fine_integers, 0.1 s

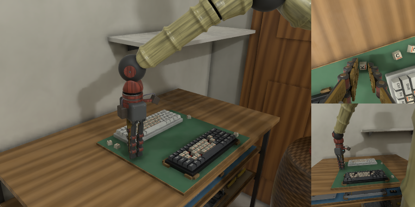R 477 494 38, -1 0 -100, 100 -9 -1, 22. Camera -173 912 512, 73 -57 -37, -61 -79 2
47702,49443,3763,-23206,-21154,101,2200

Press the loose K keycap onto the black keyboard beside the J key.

47722,49381,3726,-23210,-21149,97,1102
